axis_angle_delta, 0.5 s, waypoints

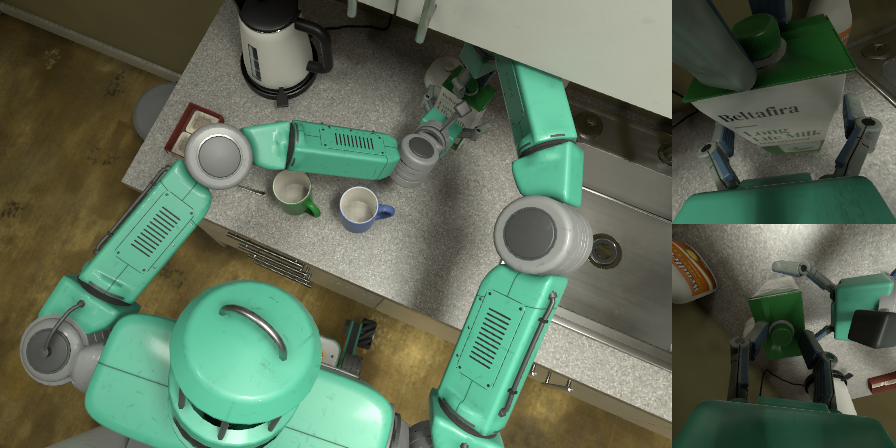R 675 -199 208, 0 0 -100, -72 69 0, 40. L 673 -198 120, 84 -29 -45, -33 -94 -1, 116. Base. Camera 147 -102 1043, 23 7 -97, 30 -95 0

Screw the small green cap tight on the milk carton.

right position: -1.4 -1.5 0.2; rotation: 0.56 -0.62 0.54 11.7; gripper: 4.4
left position: -2.3 0.8 0.8; rotation: -0.88 -0.47 0.00 0.1
